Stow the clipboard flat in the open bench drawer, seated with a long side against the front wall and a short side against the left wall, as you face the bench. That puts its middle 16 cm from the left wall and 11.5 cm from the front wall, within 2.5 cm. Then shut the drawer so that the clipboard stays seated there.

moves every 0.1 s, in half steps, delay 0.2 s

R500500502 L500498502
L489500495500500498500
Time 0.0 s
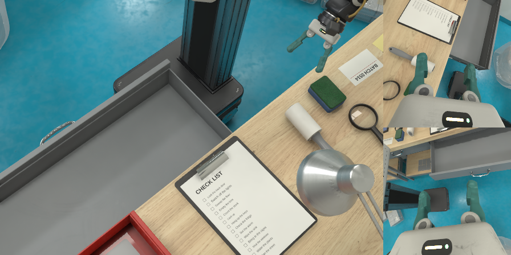C564 R432755477556565449432501426072e449668539 L587766427452567444424500565072e570668477

L475502484501502496500e483494486
L454506467500502492500
L438510451501504488500
L427512442502504484500
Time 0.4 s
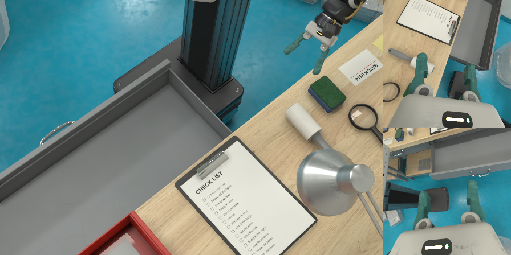C564 R432755477556565449432501426072e449668539 L582767423453569445424501566072e567667475

L420512438502504482500
R500498502 L418512438502504482500
L418512438502506484500
L418510438502506484500
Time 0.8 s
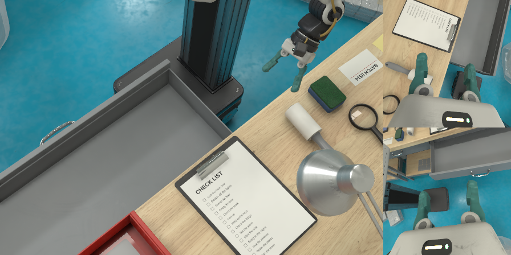C564 R432755477556565449432501426072e449668539 L567770411460575447427509568072e560665471

L418510438502504484500
L418512438502504484500
L418512436502504482500
L422510439502504484500e486514462
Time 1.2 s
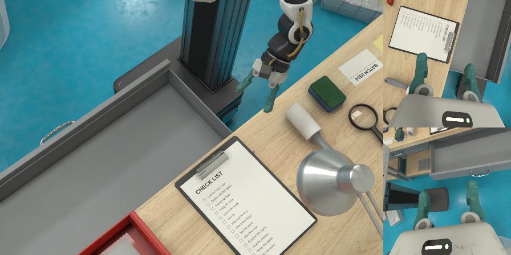C564 R432755477556565449432501426072e449668539 L551773398466580450431515571072e556666465

L425508441502504484500
L438506451499502487500
L453502462498502489500
L472500479
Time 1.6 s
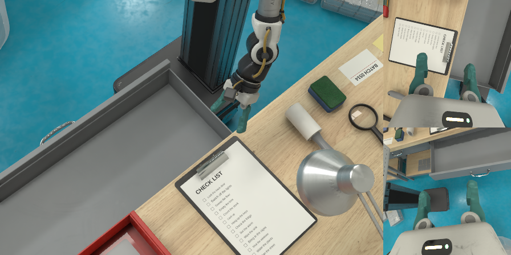C564 R432755477556565449432501426072e449668539 L536775386473584452435521573072e552669457

hold
hold
hold
hold
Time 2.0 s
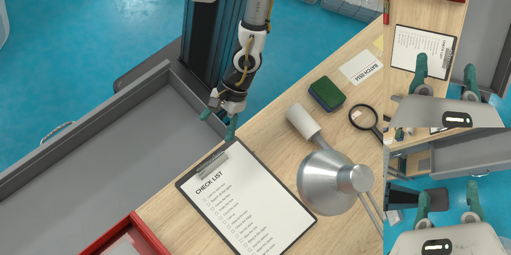C564 R432755477556565449432501426072e449668539 L533776383475584452436523573072e550670455

hold
L500498502
hold
L501496504
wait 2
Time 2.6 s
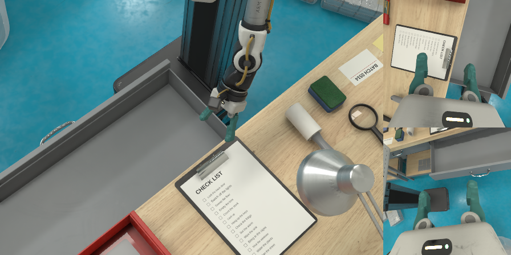C564 R432755477556565449432501426072e449668539 L533776383475584452436523573072e550670455

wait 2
R500506502e500508500 L500504502e498508500
R501516504e500518500 L500516502e498518500
R501530504e500532500 L501530504e498532500
R501540502e498542500 L501540504e500542498
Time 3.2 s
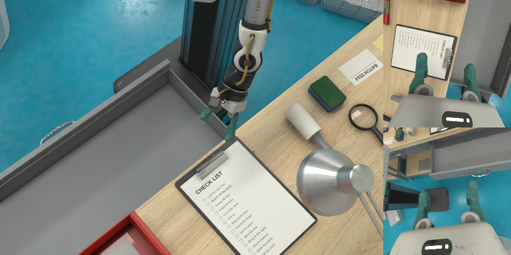C564 R432757477556565449432501426072e449670539 L533777383475584452436523573072e550671455

R500552502e495548497 L501550504e507550496
R500554502e495550497 L500554502e512552493
R501548502e497548497 L500548502e507550496
R501542502e500544500 L501542502e500544500
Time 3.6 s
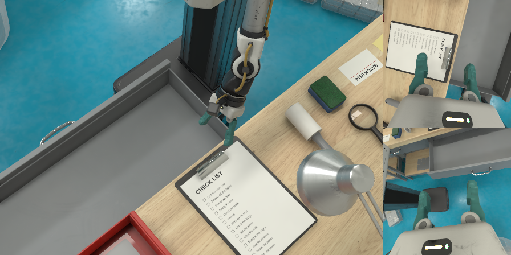C564 R432767477557565449432501426072e448679538 L533787383475584452436522573072e552680454

R501542504e500544500 L501542504e500544500
R499544504e498546500 L501544504e502546499
R499542504e500546500 L500542502e500544500
R500542502e500544500 L500540502e498544501
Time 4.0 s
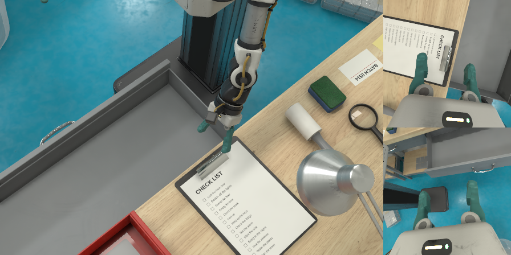C564 R432776477556565449432501426072e448688538 L533796383475584452436523573072e552689454

R501542502e500544500 L500542502e498544500
R501544502e500546500 L501544504e500546500
R501542502e500546500 L501542502e498544501
R500542502e500546500 L501540502e498544501
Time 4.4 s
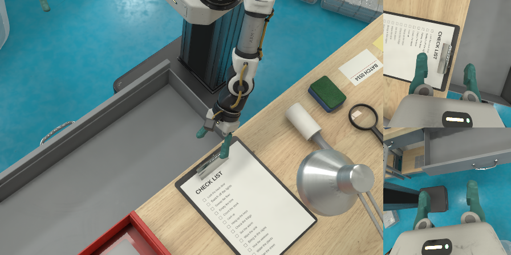C564 R432783477556565449432501426072e448697538 L533804383475584452436523573072e552698454

R499546504e498546500 L500544502e500546498
R499544504e500544500 L500542502e500544500
R501542502e500544500 L500540502e500544500
R501536502e504542501 L501536502e495540505
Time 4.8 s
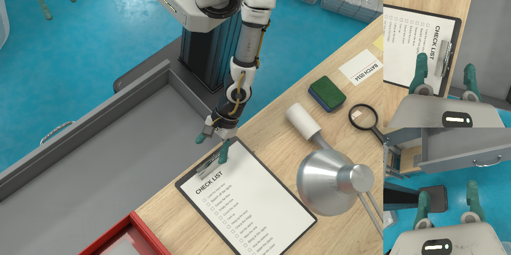C564 R432792477556565449432501426072e448706538 L533813383475584452436523573072e552707454

R501528502e507538504 L501528504e486534507
R501514502e505524503 L501514504e488522506
L500504502e495508503
Le500502498
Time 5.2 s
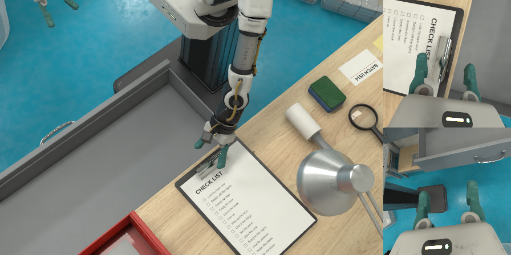C564 R432799477556565449432501426072e449713539 L533820383475584452436523573072e550714456

R500500502
hold
hold
L502512500
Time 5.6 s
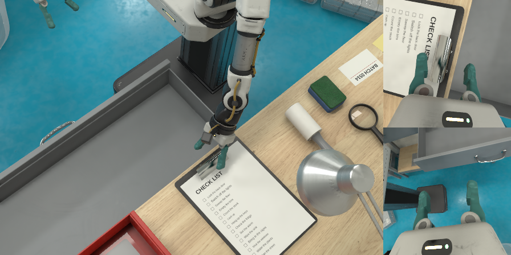C564 R432799477556565449432501426072e449713539 L533820383475584452436523573072e550714456

L502524500500500498480
R501500502 L499526504
L494516509e530514493
L491504512e526506502
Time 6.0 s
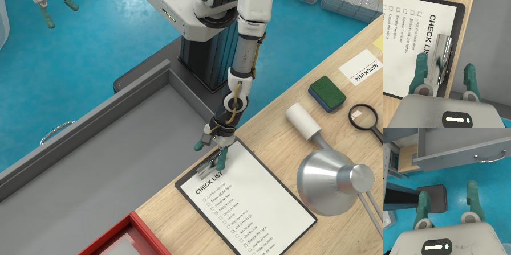C564 R432799477556565449432501426072e449713539 L533823383476585452436523573072e553716453

L488498516e517502506
L491498512501502502460e510502502
L496498507501502502460
L499500504502500500460
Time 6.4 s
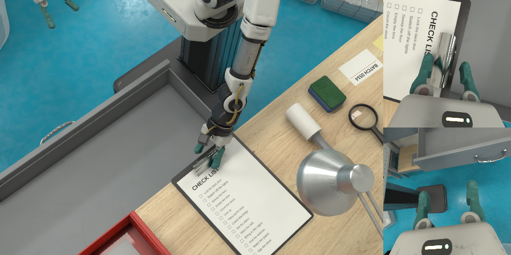C564 R432800477556565449432501426072e449713539 L531824384476585452436523573048e557717454

L499500504500500500490
L501500504500500500490
L501500506500500502490
hold
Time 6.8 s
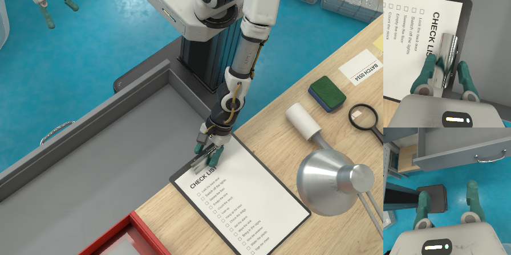C564 R432800477556565449432501426072e449713539 L531824384476585453436523574042e558717454

hold
hold
hold
hold
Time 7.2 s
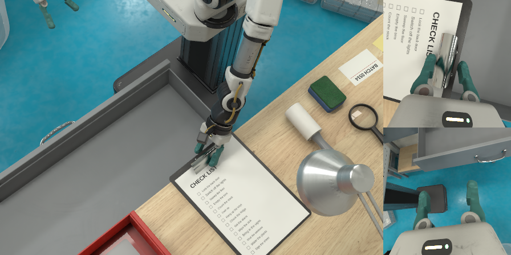C564 R432800477556565449432501426072e449713539 L531824385476585453436523574042e559717454

L500484508500504500500e451480509
L502464517500510500500
L499442531500516500500
L503436542498520500500
L503446550498526500500
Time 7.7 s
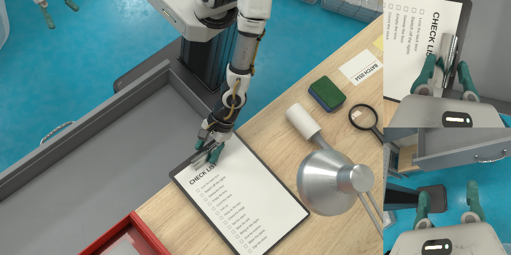C564 R432800477556565449432501426072e449713539 L531819388472585455441521578042e549712459

L502466552498532500500
L497482557498536500500
L496490561498538500500
L495494567498538500500
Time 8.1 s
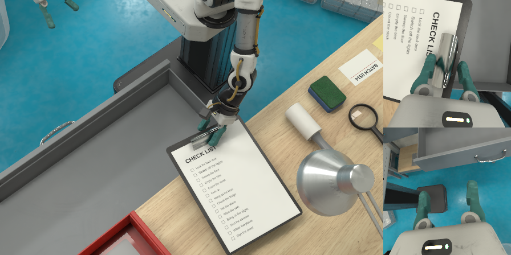C564 R432800477556565449432501426072e449713539 L531811398463584461458522588042e546707468

L495494567498538500500
L495494567498538500500
L495496567498540500500
L491496564498538500500
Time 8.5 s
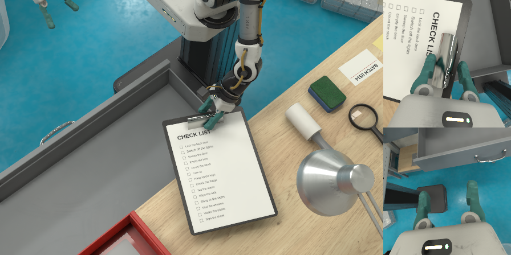C564 R432800477556565449432501426072e449713539 L530811411454584472483522596042e544706473

L484496558498538500500
L481498547498538500500
L479498536498540500500
L480498526496540499500
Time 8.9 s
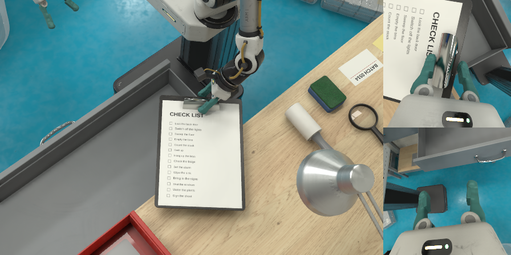C564 R432800477556565449432501426072e449713539 L527811422448584486509522597042e543705476

L477498521496538501500
L473498520498538501500
L473498518498538501500
L474500516498538501500
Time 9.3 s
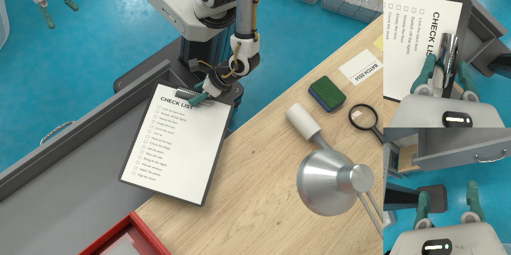C564 R432800477556565449432501426072e449713539 L522811426446584500535523591042e543705474

L476504515498536501500
L478508513498536501500
L481512512496536501500
L481536510498528501500e517518453
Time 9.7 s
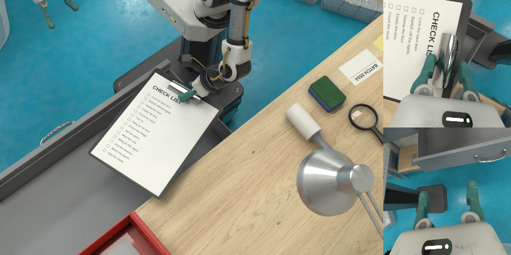C564 R432800477556565449432501426072e449713539 L516813429448584516561523576042e543707470

L482562508498516501500
L491586504497508503500
L500596498495506503500
L507602496498504501500
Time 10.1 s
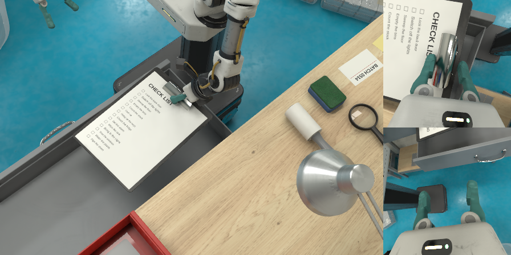C564 R432800477556565449432501426072e449713539 L513824430450584522569523568042e547712457

L507600497498504500500
L507596497496504501500
L507586497496504501500
L506568499
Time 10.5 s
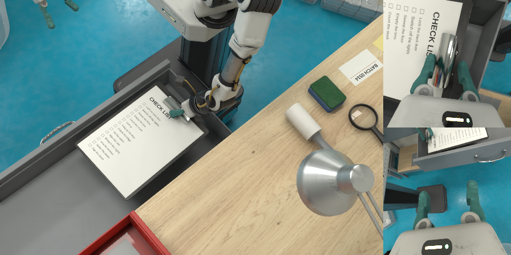C564 R432800477556565449432501426072e449713539 L514845430451584524572523565042e556728441

L504548501
L502524500496500501500
hold
hold
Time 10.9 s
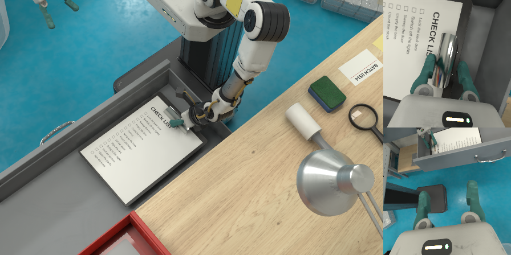C564 R432800477556565449432501426072e449713539 L515856429451584524573524564042e560739435

L500498502500500502500
hold
hold
L493504511500502498500
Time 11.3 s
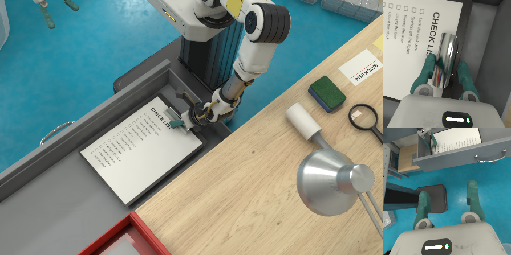C564 R432800477556565449432501426072e449713539 L514856429451584524573524564042e560739435

L486512517501502494500
L485514519501502494500
L491510514500502498500
L497504512
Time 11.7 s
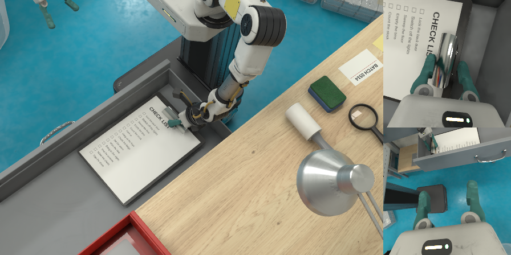C564 R432800477556565449432501426072e449713539 L512859431455585526574520564042e556740433

L500504510500502500515
L500500508
hold
hold
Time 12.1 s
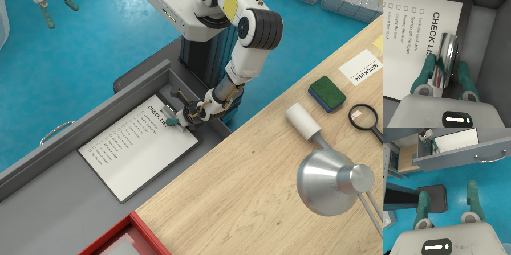C564 R432800477556565449432501426072e449713539 L512860433455585526575520564043e556741432

hold
hold
hold
hold
L500480502
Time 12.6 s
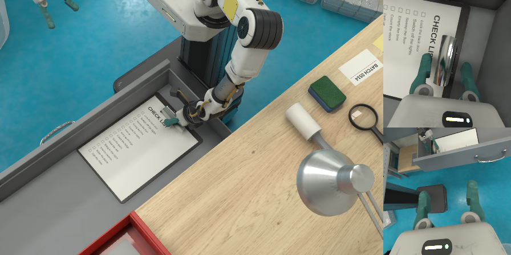C564 R432800477556565449432501426072e449713539 L512860433455585527575519563057e556741432

L496462499
L480458487
L463468475
L443484462
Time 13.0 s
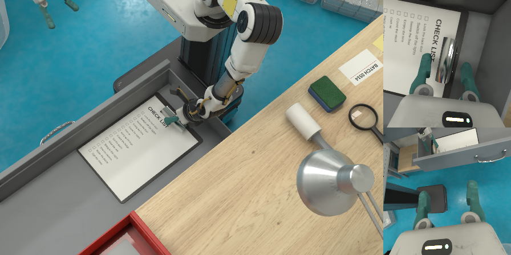C564 R432800477556565449432501426072e449713539 L511855432456586527575519563057e554736434

L436498456
L445514463
L462522477
L494524501
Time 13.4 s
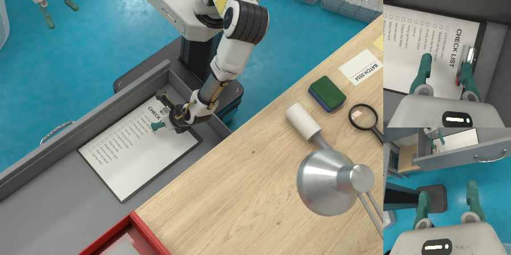C564 R432800477556565449432501426072e449713539 L498855424456585527575519563057e545737432

L518520519
L535512533
L541504536
L539500536
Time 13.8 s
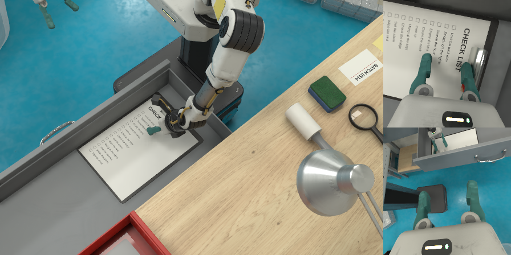C564 R432800477556565449432501426072e449713539 L501858426455585527575519563057e547741430

L530498530
L522498521
L515498514
L508498508
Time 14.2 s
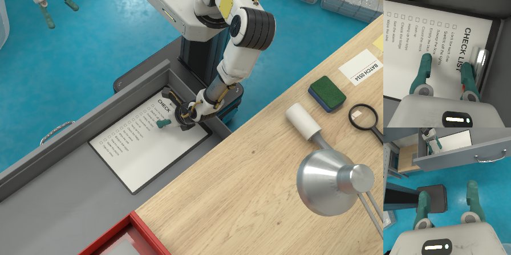C564 R432800477556565449432501426072e449713539 L507858432455585526575520563057e552740432

hold
hold
hold
L494478501e498484508
L484454498500498500500
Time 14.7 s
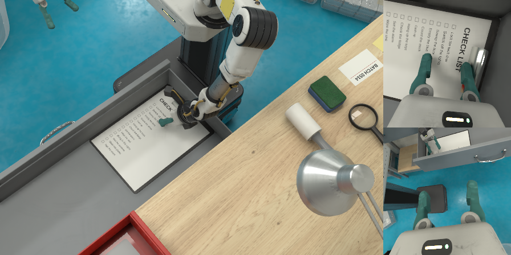C564 R432800477556565449432501426072e449713539 L508858432455585526575520563056e553740432

L468432495498492501500
L450420493495484503500
L434412491493474504500
L424410492492468506460
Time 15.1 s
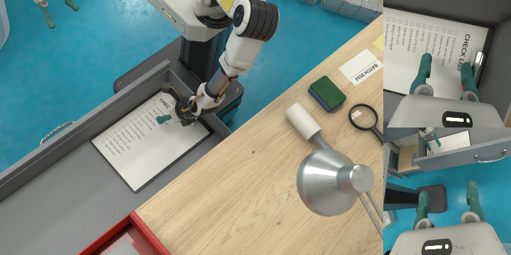C564 R432800477556565449432501426072e449713539 L504849431454586524573521566057e551730438

L413416496492464508460
L404428498489462510460
L395448502488462509500
L388464503488462509460
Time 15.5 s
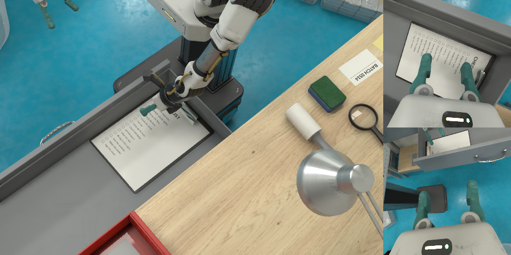C564 R432800477557565449432501426072e449713539 L488832430448585508556527579056e548720447

L384478506489462510475
L382486505489462510500e492588422
L381492507489462510500e460590425
L379494509487462511500
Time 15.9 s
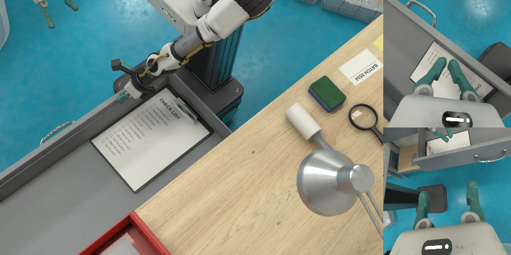C564 R432800477556565449432501426072e449713539 L463827430444582485530536588000e548729438

L381498509488462509500
L385504508488462509500e373542489
L394522504488460509500e355526515
L407540501488460509500e354524534
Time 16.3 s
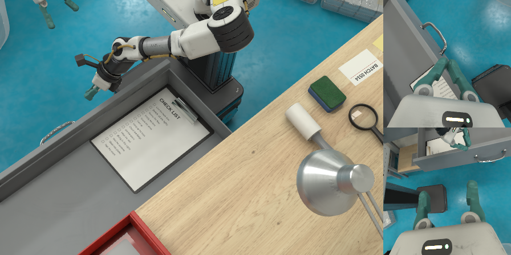C564 R432800477556565449432501426072e449713539 L443827431445577468508543590000e529742429

L429564496488462509500e367538541
L449584490488462509500e378552546
L464596486490464508500e386556558
L475594484490466508500e396556566
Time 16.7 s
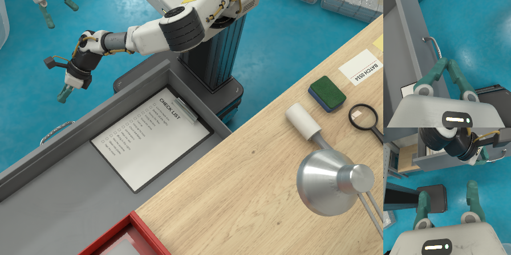C564 R431800477556565449432501426072e449713539 L425837430452571449483550585000e503750436

L492566482490474506500e430540553
L507534479493480504500e461522534
L512512484495488503500e484510515
Le495504505
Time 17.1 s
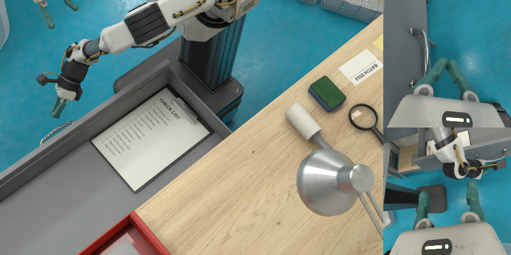C564 R431800477556565449432501426072e449713539 L421853426462566435464554576000e488757446

hold
hold
hold
hold
hold
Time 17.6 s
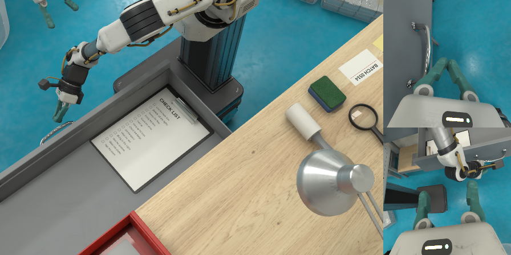C564 R431800477556565449432501426072e449713539 L422854424463564433460554574000e487758447

L502500500
hold
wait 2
L511496488e499490504
L521496478e501480506
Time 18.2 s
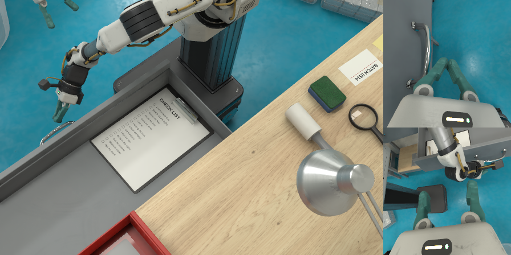C564 R431800477556565449432501426072e449713539 L422854424463564433460554574000e487758447

L530496468500498502500e500476508
L535498465499494504500e498482510
L545496449495488503500e498482510
L554496437495484505500e497482512
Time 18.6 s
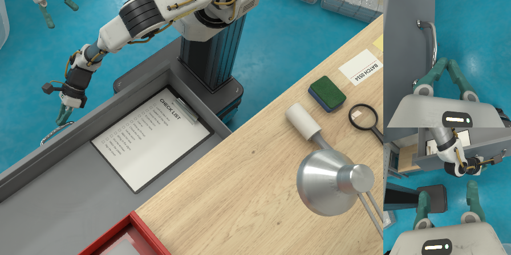C564 R431800478557565449432501426072e449713539 L426854420463564432459554573000e487754448

R504498499 L565496425494480507500e495486513
L573496416494478509500e492490517
L581494408491476510500e492492515
L586494405491476510500e491500512
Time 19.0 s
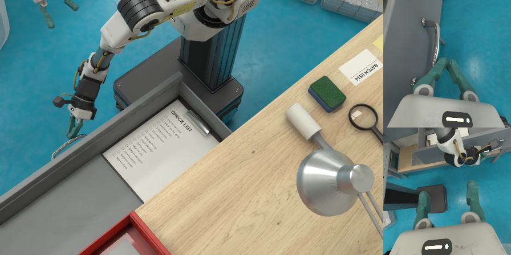C564 R431800478557565449432501426072e449713539 L437854406469560427448554566000e486751451

L586494403489476510500e498506500
L589494402489474510500
L588494404491474510500
L588494404491474510500
